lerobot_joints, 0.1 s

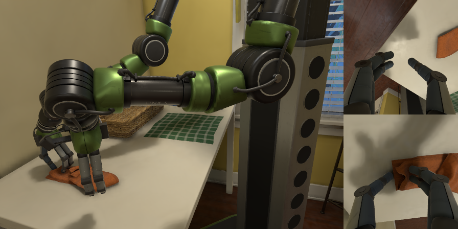R joints -2 21 55 -30 -53 -122, 610 -236 799, -7 6 -100, -74 66 9, 34, tips 0 -26 146, 12 26 146, -12 26 146. L joints -8 9 90 41 -97 95, 506 93 913, 1 0 -100, -14 -99 0, 30, tips 0 24 145, 12 -23 147, -12 -23 147. Torso joints 746. Base. Camera 512 564 1220, -36 -87 -35, -91 41 -7
{"right_j1.pos": -2.3, "right_j2.pos": 20.9, "right_j3.pos": 54.6, "right_j4.pos": -30.2, "right_j5.pos": -52.8, "right_j6.pos": -122.3, "right_grip.pos": 27, "right_thumb_x.pos": 0.0, "right_thumb_y.pos": -25.7, "right_thumb_z.pos": 145.5, "right_index_x.pos": 11.5, "right_index_y.pos": 25.8, "right_index_z.pos": 146.2, "right_middle_x.pos": -11.5, "right_middle_y.pos": 25.7, "right_middle_z.pos": 146.4, "left_j1.pos": -7.5, "left_j2.pos": 8.6, "left_j3.pos": 90.0, "left_j4.pos": 40.5, "left_j5.pos": -96.8, "left_j6.pos": 94.7, "left_grip.pos": 24, "left_thumb_x.pos": 0.0, "left_thumb_y.pos": 24.3, "left_thumb_z.pos": 145.3, "left_index_x.pos": 11.5, "left_index_y.pos": -22.9, "left_index_z.pos": 146.7, "left_middle_x.pos": -11.5, "left_middle_y.pos": -22.9, "left_middle_z.pos": 146.8, "t1.pos": 745.7, "forward.pos": 0.0, "left.pos": 0.0, "turn_left.pos": 0.0}

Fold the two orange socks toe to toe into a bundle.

{"right_j1.pos": -2.2, "right_j2.pos": 21.2, "right_j3.pos": 53.7, "right_j4.pos": -29.8, "right_j5.pos": -52.6, "right_j6.pos": -122.5, "right_grip.pos": 20, "right_thumb_x.pos": 0.0, "right_thumb_y.pos": -20.8, "right_thumb_z.pos": 145.5, "right_index_x.pos": 11.5, "right_index_y.pos": 21.9, "right_index_z.pos": 146.2, "right_middle_x.pos": -11.5, "right_middle_y.pos": 20.8, "right_middle_z.pos": 146.4, "left_j1.pos": -7.5, "left_j2.pos": 8.6, "left_j3.pos": 90.0, "left_j4.pos": 40.5, "left_j5.pos": -96.8, "left_j6.pos": 94.7, "left_grip.pos": 24, "left_thumb_x.pos": 0.0, "left_thumb_y.pos": 24.3, "left_thumb_z.pos": 145.2, "left_index_x.pos": 11.5, "left_index_y.pos": -22.8, "left_index_z.pos": 146.8, "left_middle_x.pos": -11.5, "left_middle_y.pos": -23.6, "left_middle_z.pos": 146.9, "t1.pos": 745.4, "forward.pos": 0.0, "left.pos": 0.1, "turn_left.pos": 0.0}
